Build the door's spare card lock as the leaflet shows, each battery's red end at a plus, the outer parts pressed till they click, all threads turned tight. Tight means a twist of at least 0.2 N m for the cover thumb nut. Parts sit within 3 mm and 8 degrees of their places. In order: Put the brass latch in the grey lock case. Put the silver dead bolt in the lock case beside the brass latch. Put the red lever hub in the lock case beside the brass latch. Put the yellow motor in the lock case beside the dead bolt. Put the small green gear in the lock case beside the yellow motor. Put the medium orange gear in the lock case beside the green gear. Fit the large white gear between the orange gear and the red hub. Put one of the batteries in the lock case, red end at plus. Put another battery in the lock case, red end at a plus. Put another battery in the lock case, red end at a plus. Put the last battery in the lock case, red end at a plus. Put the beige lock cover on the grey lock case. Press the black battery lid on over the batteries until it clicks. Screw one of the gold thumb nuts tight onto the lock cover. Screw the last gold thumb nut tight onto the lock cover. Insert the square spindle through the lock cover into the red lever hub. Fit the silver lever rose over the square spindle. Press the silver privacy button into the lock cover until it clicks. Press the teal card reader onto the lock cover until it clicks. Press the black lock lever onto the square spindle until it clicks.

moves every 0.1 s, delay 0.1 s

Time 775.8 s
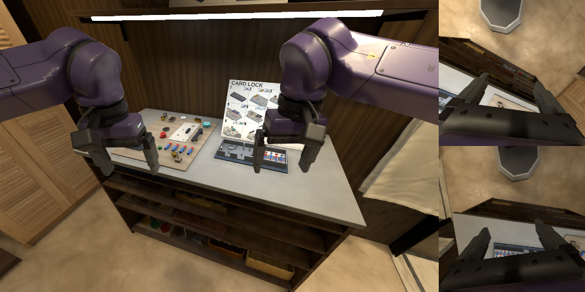C536 R534564317500600500400500498094e600526268 L451566317500600500400500498094e393529259 E499536

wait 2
R500501500e501498501 L500501500e498498501
Re503495502 Le497495501
Re505492503 Le495492502
Re506489504 Le494489503
Re507486505 Le493487503
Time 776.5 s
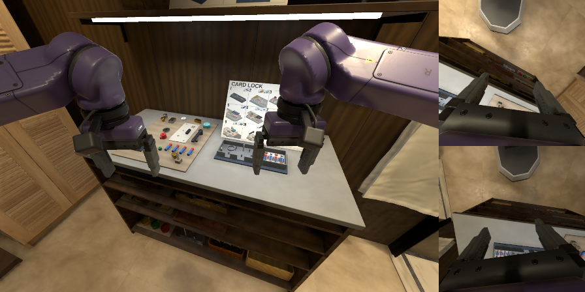C536 R534566317500600500400500498094e601527268 L451569317500600500400500498094e392529260 E499536

Re507484505 Le492485504
Re507483505 Le492483504
Re507482505 Le493482504
Re507482505 Le493482504
